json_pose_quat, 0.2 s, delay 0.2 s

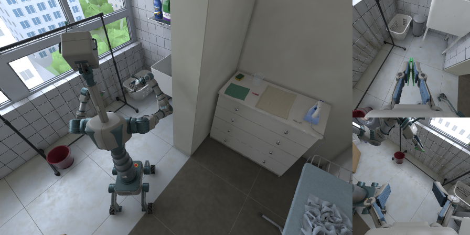R 517 -79 1083, 9 81 -57, 98 3 19, 96. L 595 236 967, 72 -26 -64, -34 -94 0, 12. Base. Camera -779 -459 2117, 67 -1 -75, -2 -100 0
{"right": {"position": [0.517, -0.079, 1.083], "rotation": [0.266, -0.584, -0.667, -0.378], "gripper": 0.096}, "left": {"position": [0.595, 0.236, 0.967], "rotation": [0.075, 0.892, -0.156, 0.417], "gripper": 0.012}, "base": [0.000, 0.000, 0.000]}

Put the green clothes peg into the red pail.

{"right": {"position": [0.516, -0.079, 1.083], "rotation": [0.266, -0.584, -0.667, -0.379]}, "left": {"position": [0.594, 0.236, 0.967], "rotation": [0.075, 0.892, -0.157, 0.417], "gripper": 0.000}, "base": [0.065, 0.111, 0.122]}
